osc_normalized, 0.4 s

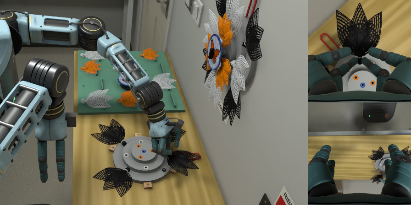R 249 -264 301, 0 0 -100, 0 100 0, 112, tips 19 -66 131, 19 66 131, -19 66 131, -19 -66 131. L 599 -78 82, 36 -33 -87, -67 -74 0, 28, tips 19 22 109, 19 -22 109, -19 -11 130, -19 11 130. Base. Camera 323 -842 926, 20 76 -62, 98 -16 11

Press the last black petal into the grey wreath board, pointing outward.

[0.000, 0.000, 0.000, 0.000, 0.000, 0.000, -1.00, 0.000, 0.000, 0.000, 0.000, 0.000, 0.000, 0.000, 0.000, 0.000, 0.000, 0.000, 0.000, -0.003, -0.020, -0.100, 0.000, 0.003, -0.015, 0.51, 0.000, 0.000, 0.000, 0.000, 0.000, 0.000, 0.000, 0.000, 0.000, 0.000, 0.000, 0.000, 0.000, 0.000, 0.000]
